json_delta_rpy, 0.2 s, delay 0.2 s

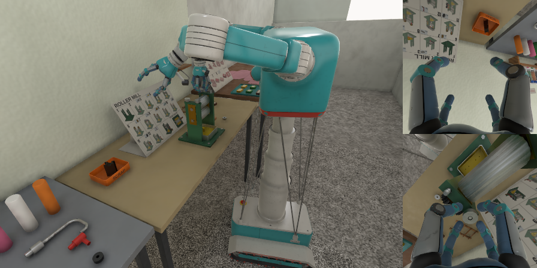R 429 -107 248, 1 0 -100, 99 -17 1, 39, tips 0 -26 123, 27 0 123, 0 26 123, -27 0 123. L 546 237 382, 77 10 -63, -53 66 -54, 96, tips 0 55 123, 55 0 123, 0 -55 123, -55 0 123. Base. Camera 152 1015 619, 22 -84 -49, -97 -22 -6

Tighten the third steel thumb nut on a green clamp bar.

{"right": {"position": {"x": 0.3, "y": 0.8, "z": 0.0}, "rotation": {"roll": 0.1, "pitch": 0.2, "yaw": 23.2}, "grip": 0.27, "thumb": {"thumb_x": 0.0, "thumb_y": 2.6, "thumb_z": -0.8}, "index": {"index_x": -2.8, "index_y": 0.0, "index_z": -0.3}, "middle": {"middle_x": 0.0, "middle_y": -4.2, "middle_z": -0.5}, "ring": {"ring_x": 3.8, "ring_y": 0.0, "ring_z": -0.6}}, "left": {"grip": 0.77}}
